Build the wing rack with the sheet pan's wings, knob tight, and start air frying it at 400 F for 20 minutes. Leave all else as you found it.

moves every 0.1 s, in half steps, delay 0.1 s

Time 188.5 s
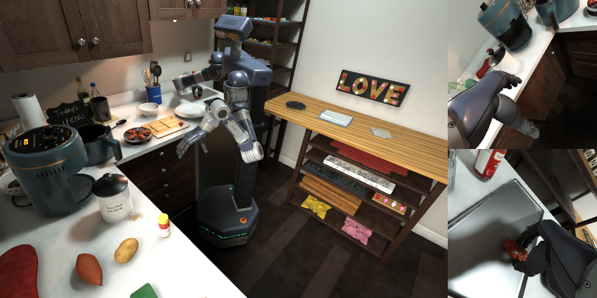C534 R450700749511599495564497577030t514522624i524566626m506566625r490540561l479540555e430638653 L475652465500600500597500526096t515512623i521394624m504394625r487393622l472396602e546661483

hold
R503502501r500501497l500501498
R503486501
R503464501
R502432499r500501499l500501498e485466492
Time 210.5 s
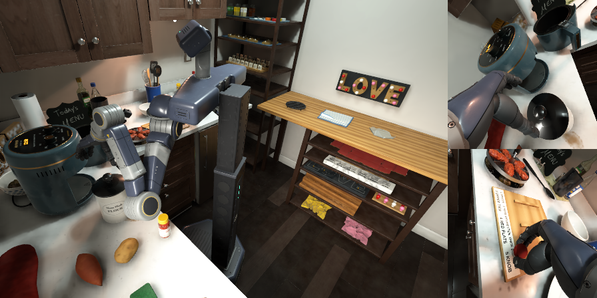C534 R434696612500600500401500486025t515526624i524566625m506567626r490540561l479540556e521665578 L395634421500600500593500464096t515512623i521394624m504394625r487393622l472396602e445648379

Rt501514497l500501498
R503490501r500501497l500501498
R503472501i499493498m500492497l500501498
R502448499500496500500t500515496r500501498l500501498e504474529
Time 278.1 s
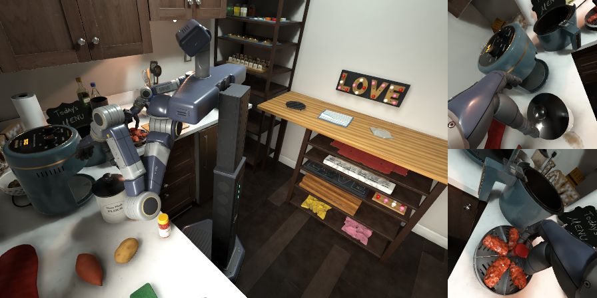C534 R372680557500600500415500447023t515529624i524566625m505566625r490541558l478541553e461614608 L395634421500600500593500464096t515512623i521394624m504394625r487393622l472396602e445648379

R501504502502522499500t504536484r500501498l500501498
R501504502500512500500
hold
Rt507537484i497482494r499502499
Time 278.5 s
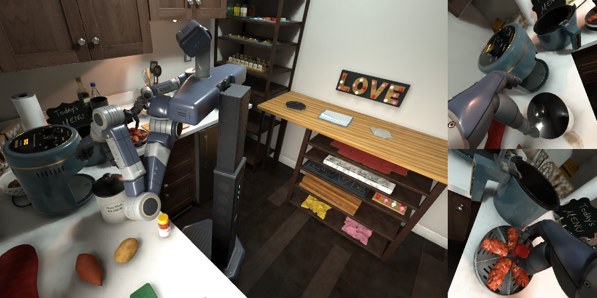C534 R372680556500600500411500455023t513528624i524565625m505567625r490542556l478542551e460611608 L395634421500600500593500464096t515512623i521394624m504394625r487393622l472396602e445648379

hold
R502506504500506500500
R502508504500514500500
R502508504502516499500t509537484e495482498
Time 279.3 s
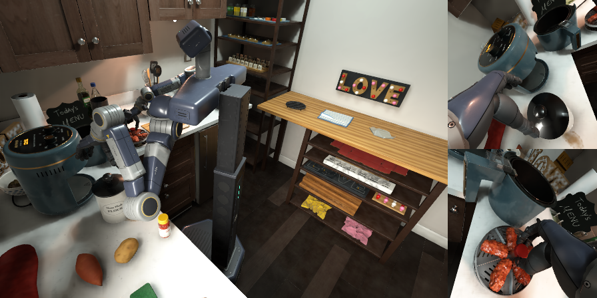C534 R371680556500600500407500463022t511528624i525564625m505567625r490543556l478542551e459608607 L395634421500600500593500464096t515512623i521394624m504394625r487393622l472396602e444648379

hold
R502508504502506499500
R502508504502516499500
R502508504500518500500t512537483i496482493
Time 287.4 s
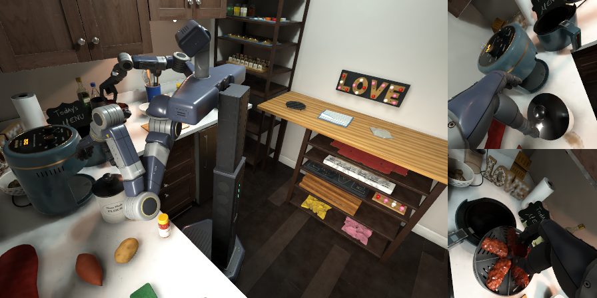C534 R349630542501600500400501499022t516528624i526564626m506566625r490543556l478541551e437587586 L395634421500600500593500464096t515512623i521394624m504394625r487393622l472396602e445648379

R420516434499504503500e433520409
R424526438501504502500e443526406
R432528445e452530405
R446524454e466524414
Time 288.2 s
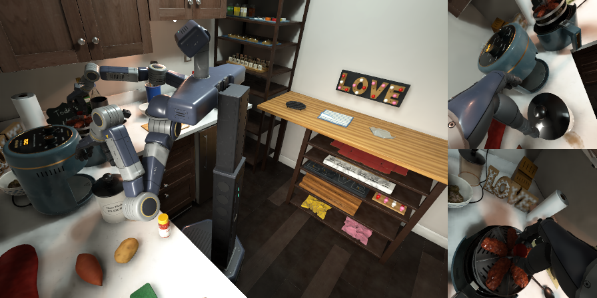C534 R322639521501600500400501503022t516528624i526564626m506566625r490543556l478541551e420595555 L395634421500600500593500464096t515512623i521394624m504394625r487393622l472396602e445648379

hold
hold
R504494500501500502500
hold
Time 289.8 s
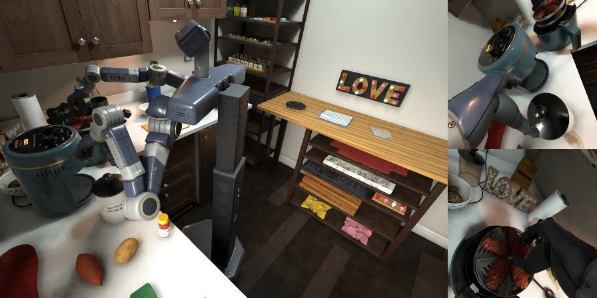C534 R322641521500600499400500503023t516528624i523565626m505566625r490543556l478541551e420596557 L395634421500600500593500464096t515512623i521394624m504394625r487393622l472396602e445648379

R504506500
R505506502
R507504501
R505504502
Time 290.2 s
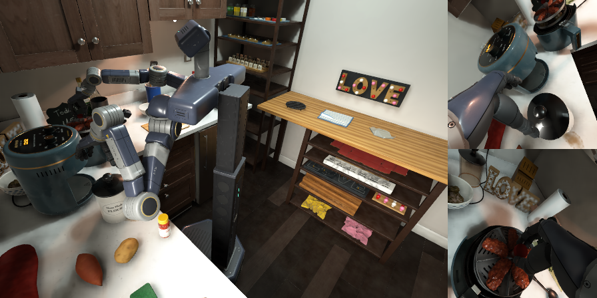C534 R322643521499600498400499503023t515528624i524564626m505566625r490543556l478541551e420597558 L395634421500600500593500464096t515512623i521394624m504394625r487393622l472396602e445648379

R504504500
R504504500
R505504502
R505502502
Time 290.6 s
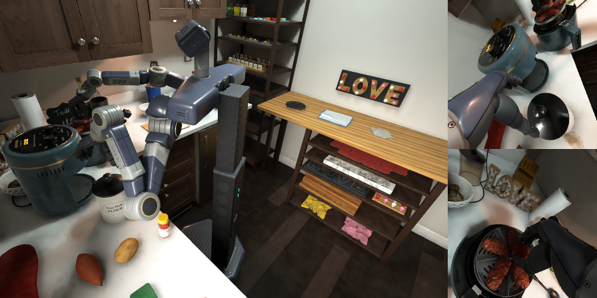C534 R322646521499600498400499503023t515528624i524564626m505566625r490543556l478541551e420599559 L395634421500600500593500464096t515512623i521394624m504394625r487393622l472396602e445648379

hold
hold
hold
hold
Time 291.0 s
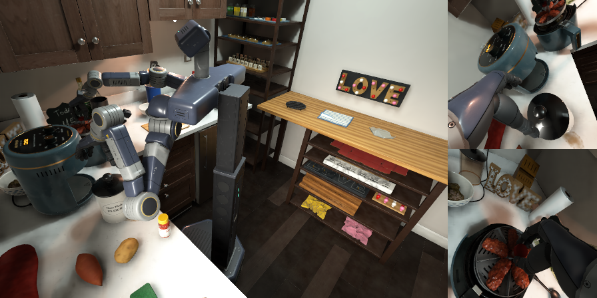C534 R322647521499600498400499503023t515528624i524564626m505566625r490543556l478541551e420599559 L395634421500600500593500464096t515512623i521394624m504394625r487393622l472396602e445648379

R505492502
R505490502
hold
R505492502
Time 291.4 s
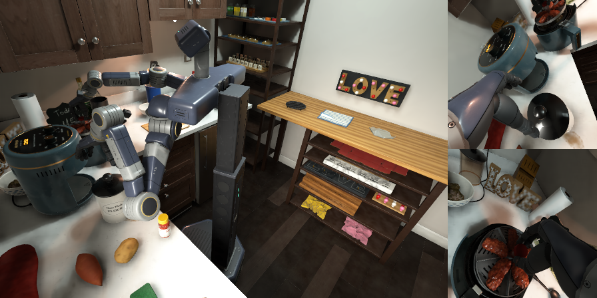C534 R323646521499600498400499503023t515528624i524564626m505566625r490543556l478541551e420599559 L395634421500600500593500464096t515512623i521394624m504394625r487393622l472396602e445648379

hold
hold
R505508502
R505522502
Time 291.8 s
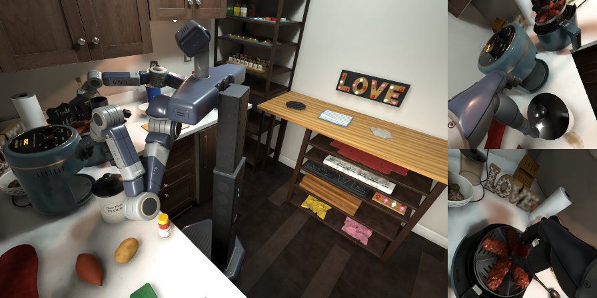C534 R323646521499600498400499503023t515528624i524564626m505566625r490543556l478541551e420599559 L395634421500600500593500464096t515512623i521394624m504394625r487393622l472396602e445648379

R505532502
R505534502498500501500
R505536502
R504538503e498520496
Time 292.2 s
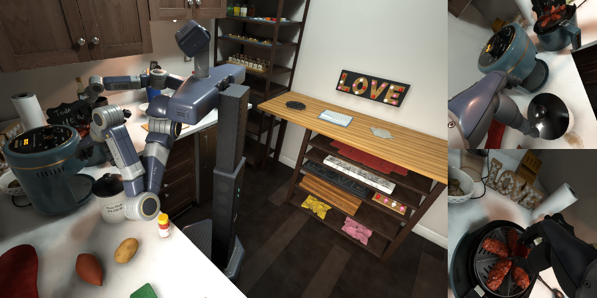C534 R323655521499600497400499503023t515528624i524564626m505566625r490543556l478541551e420604560 L395634421500600500593500464096t515512623i521394624m504394625r487393622l472396602e445648379

R504542500e496520493
R504542500e496520493
R504534500e499516494
R505526502
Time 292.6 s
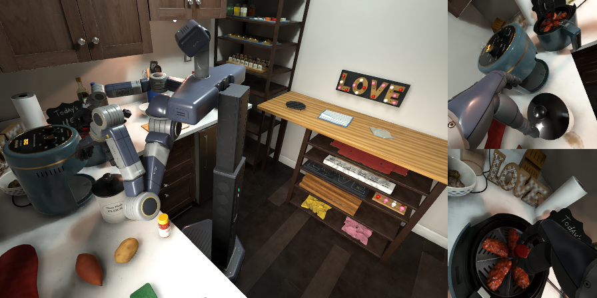C534 R323665521499600497400499503023t515528624i524565626m505566625r490543556l478541551e419608559 L395634421500600500593500464096t515512623i521394624m504394625r487393622l472396602e445648379

R505516502t502535485m501482492
R504508503
R505502502
hold
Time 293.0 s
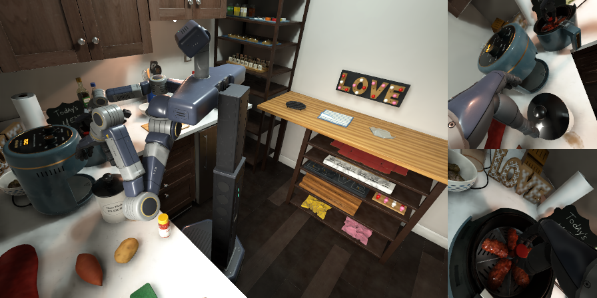C534 R323670521499600497400499503023t513528624i524564626m507566625r490543556l478541551e419610559 L395634421500600500593500464096t515512623i521394624m504394625r487393622l472396602e445648379

hold
R504498500t503527490i497484494m499486494
Rt501510498i499495499m500495499
Rt500499500i500501500m500501500
Rt500498500i500502500m500502500
Rt500497500i500504500m500503500
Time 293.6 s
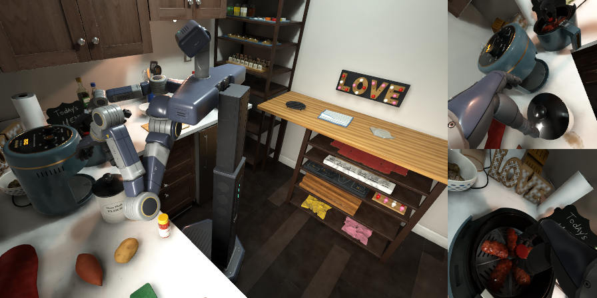C534 R323670521499600497400499503026t513526624i525565626m508568626r490543556l478541551e419610559 L395634421500600500593500464096t515512623i521394624m504394625r487393622l472396602e445648379

Rt500497500i500504500m500504500
R504500503t501491500i499511500m500510500r500498504l500499501
Rt502493500i499509500m499508500l501498505
Ri499506500m499503500r500498507l500499504
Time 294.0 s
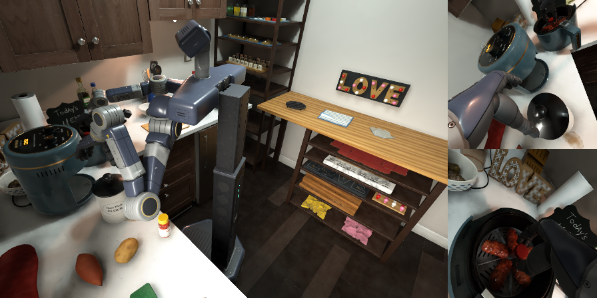C534 R323670521499600497400499503039t513520624i524573626m508575626r490542557l478541552e419610559 L395634421500600500593500464096t515512623i521394624m504394625r487393622l472396602e445648379

Rr500500504l500499503
Rt501500500r500500502l500500502
Rr500500502
R504494503l501500502
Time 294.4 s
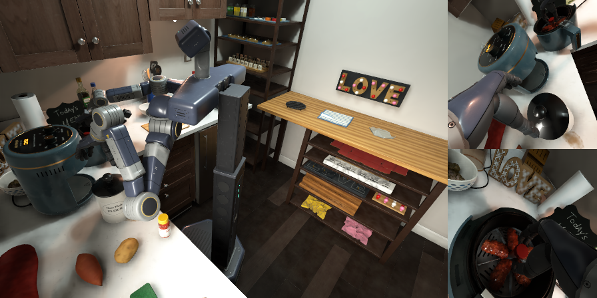C534 R323670521499600497400499503044t515517624i523577626m507576626r490541563l478540556e419610559 L395634421500600500593500464096t515512623i521394624m504394625r487393622l472396602e445648379

R504478503
R504458500r500500502l500500502
R509430500
R514412506
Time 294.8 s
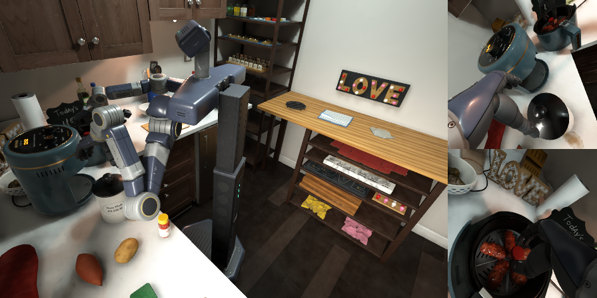C534 R323661521499600497400499503044t515517624i523577626m507576626r490541565l478540559e420606560 L395634421500600500593500464096t515512623i521394624m504394625r487393622l472396602e445648379

R524422528498500505500r500499501l501500501e517454545
R529444555497498511500
R517470584494498514500
R498490603492498520500
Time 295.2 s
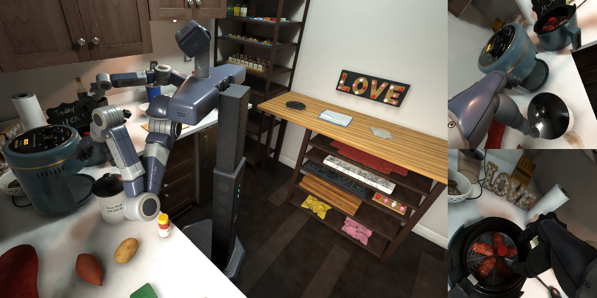C534 R327648532491599495400491502044t515517624i523577626m507576626r490540566l479540559e426600575 L395634421500600500593500464096t515512623i521394624m504394625r487393622l472396602e445648379

R495502609490498524500e547524579
R499508609486498525500e553536578
R508506609482500530500e564548577
R517504609478502535500e573560574
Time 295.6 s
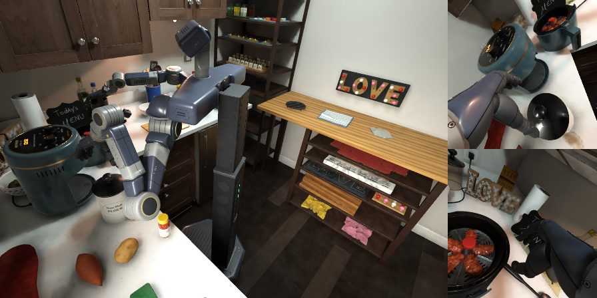C534 R326649556471595485404472503044t515517624i523577626m507576626r490540566l479540559e439607593 L395634421500600500593500464096t515512623i521394624m504394625r487393622l472396602e445648379

R525498602475506538500e582570565
R528490596472510542500e582572552
R531482588472512542500e579570537
R534476581474516541500e572564525
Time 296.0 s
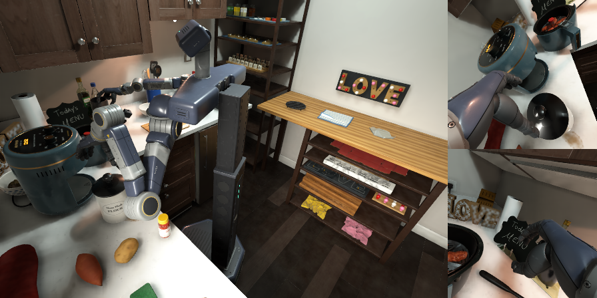C534 R330647577443577471418445517044t515517624i523577626m507576626r490540566l479540559e457622605 L395634421500600500593500464096t515512623i521394624m504394625r487393622l472396602e445648379

R539470579477518542500e568566514
R541466578477520542500e564566502
R546466578476524540500e559572491
R549464576478524539500e553576481
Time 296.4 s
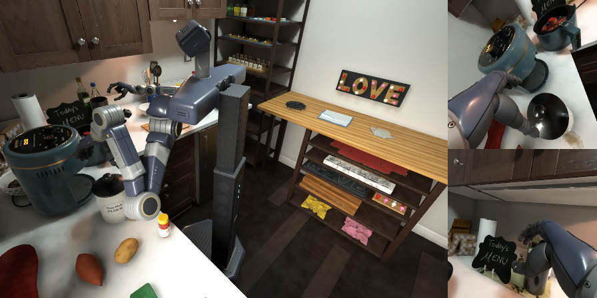C534 R338639595418549472443428540044t515517624i523577626m507576626r490540566l479540559e473638606 L395634421500600500593500464096t515512623i521394624m504394625r487393622l472396602e445648379

R555466577480526535500e547574473
R557468578482528534500e541566467
R562470578482530534500e535556468
R564474574483530532500e531546470
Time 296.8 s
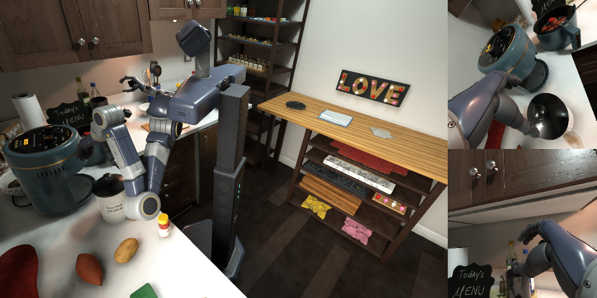C534 R351630613403521486475424560044t515517624i523577626m507576626r490540566l479540559e483653599 L395634421500600500593500464096t515512623i521394624m504394625r487393622l472396602e445648379

R568480573484530529500
R572482571485532528500
R575486569487532527500
R576488566486532525500e518530470
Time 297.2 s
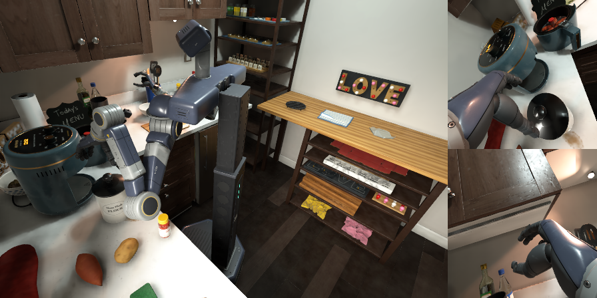C534 R367626630400499509507429570044t515517624i523577626m507576626r491540566l479540559e488663590 L395634421500600500593500464096t515512623i521394624m504394625r487393622l472396602e445648379

R579494564486530525500
R584498560488530524500
R585502554487532523500
R588508551486534521500
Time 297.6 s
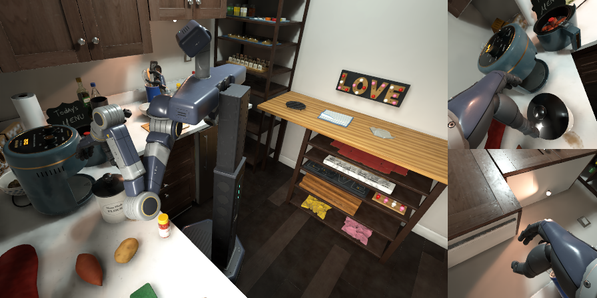C534 R385625644407483534537440571044t515517624i523577626m507576626r490540566l479540559e492669582 L395634421500600500593500464096t515512623i521394624m504394625r487393622l472396602e445648379

R591510547488534520500e510520468
R590512545488532520500e508516473
R591516543487532518500e505516470
R592520537487534518500e505516470
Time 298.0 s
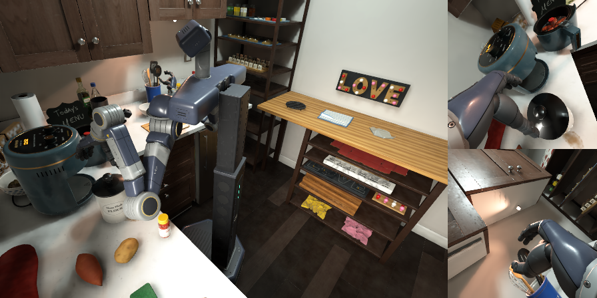C534 R406628655422475558562454564044t515517624i523577626m507576626r490540566l479540559e494674575 L395634421500600500593500464096t515512623i521394624m504394625r487393622l472396602e445648379

R595524529487534518500e504516469
R595528522486534516500e505516466
R597530516485534515500e505514466
R596534515487534514500
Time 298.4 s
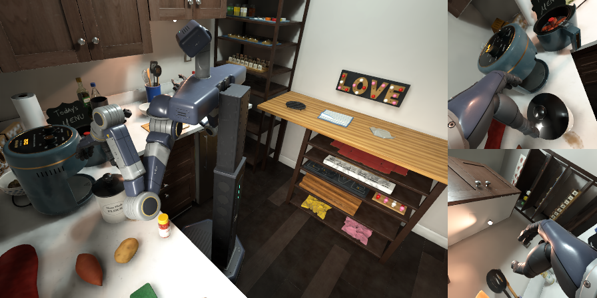C534 R428634661443474578582469549044t515517624i523577626m507576626r490540566l479540559e495677567 L395634421500600500593500464096t515512623i521394624m504394625r487393622l472396602e445648379

R595534513487534514500
R595536508487534514500
R593540500485534515500
R591542492485534515500
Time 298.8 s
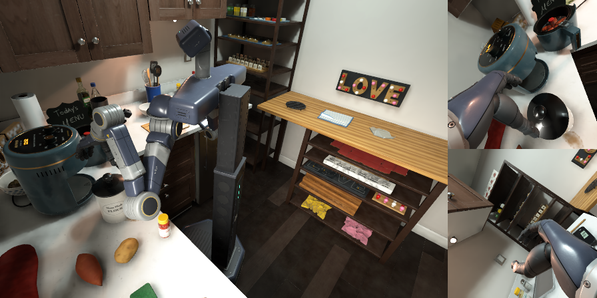C534 R450643663469478592594483528044t515517624i523577626m507576626r490540566l479540559e495680560 L395634421500600500593500464096t515512623i521394624m504394625r487393622l472396602e445648379

R588544483486534512500e503506476
R586546475485534510500e505506475
R587548472483536511500
R585548473483534511500
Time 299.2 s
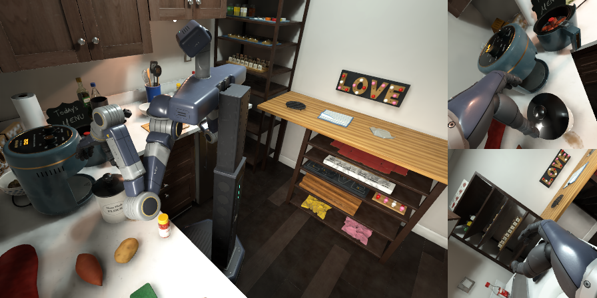C534 R470654658496488599600493503044t515517624i523577626m507576626r491540566l479540559e495681553 L395634421500600500593500464096t515512623i521394624m504394625r487393622l472396602e445648379

R582546475485532510500
R575542476487530509500
R559532482490524507500
R539522488494516506500
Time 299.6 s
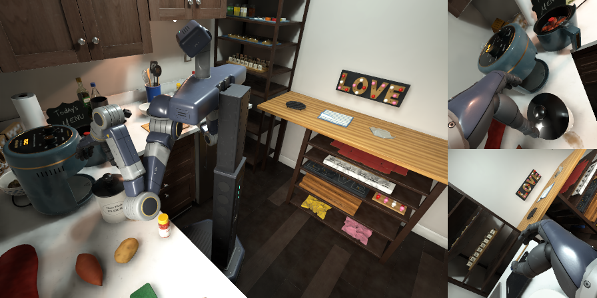C534 R487663653518498598598499482044t515517624i523577626m507576626r490540566l479540559e495682549 L395634421500600500593500464096t515512623i521394624m504394625r487393622l472396602e444648379

R522510495496508502500
hold
hold
hold
R500500500
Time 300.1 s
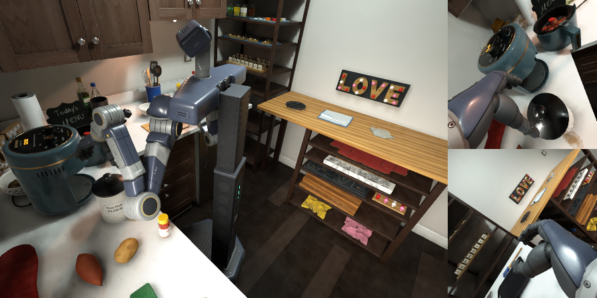C534 R489664652521500598598500479044t515517624i523577626m507576626r491540566l479540559e495682548 L395634421500600500593500464096t515512623i521394624m504394625r487393622l472396602e445648379

Rt508491500i498501499m497502499r500496502l501497502
Rt515479500r499501508l500501507
Rt514476500i498501500m498501500r499502509l499501508
Rt513474495r498502509l498501508
Rt514476491r499503509l498502508
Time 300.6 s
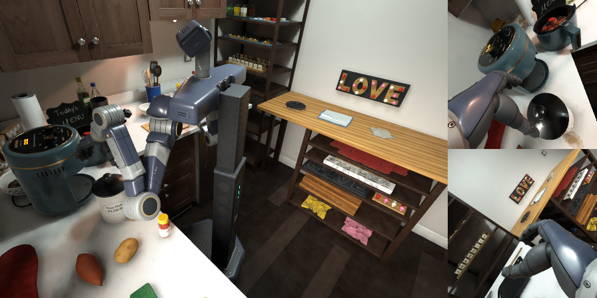C534 R489664652521500598598500479071t531492624i521578626m504578625r489540575l478539568e495682548 L395634421500600500593500464096t515512623i521394624m504394625r487393622l472396602e445648379

Rt513475487r499504509l498503508
Rr500505509l499504508
Rt513490491r500506509l500505508
Rt516492490r500507509l500506507
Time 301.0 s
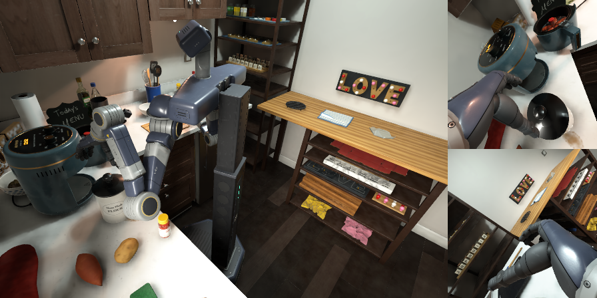C534 R489664652521500598598500479087t546475615i521578626m504577626r489545587l477543578e495682548 L395634421500600500593500464096t515512623i521394624m504394625r487393622l472396602e445648379

Rt516493490r499507509l500506507
Rt516494488r500508508l499507507
Rt516494487r500509508l500505506
Rt515495488r500508507l500504505
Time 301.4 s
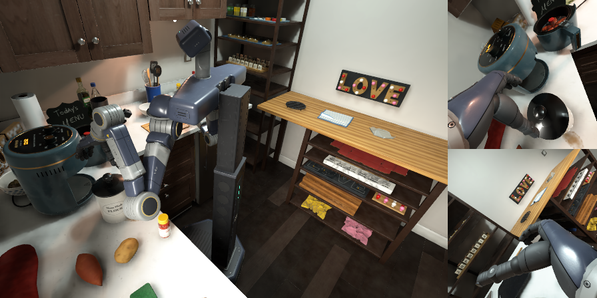C534 R489664652521500598598500479090t568473604i521578626m504577626r488555598l476551587e495682548 L395634421500600500593500464096t515512623i521394624m504394625r487393622l472396602e445648379

Rt512499491r500506506l500503504
Rt514501488r500504505l500502504
R502502499t514499486r500503504l500502504
Rt512500488r500502504l500502504
